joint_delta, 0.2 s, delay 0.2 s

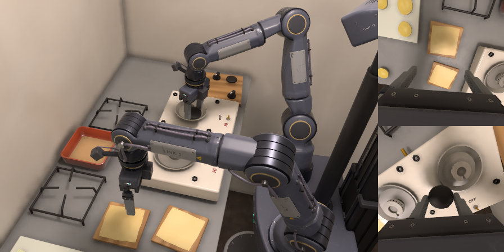R joints 3 14 16 99 -25 74 52, 424 -210 139, 0 -1 -100, -50 -86 1, 57. L joints -17 29 -9 69 -16 86 11, 525 202 190, 0 0 -100, 0 -100 0, 110. Torso joints 452. Base. Camera 331 791 1008, 8 -72 -68, -99 -14 3

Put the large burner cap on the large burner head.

R357625530390483545661489 L500500500500500500500500 B500500500
